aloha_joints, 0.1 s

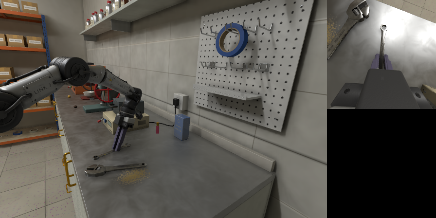R joints -28 37 23 56 5 86 -168, 405 237 14, -38 -9 -92, -25 97 0, 13. Camera 198 -399 374, 55 79 -27, 83 -56 4
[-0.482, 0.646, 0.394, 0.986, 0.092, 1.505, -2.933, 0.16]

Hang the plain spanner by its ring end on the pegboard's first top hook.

[-0.482, 0.647, 0.393, 0.985, 0.093, 1.506, -2.933, 0.00]
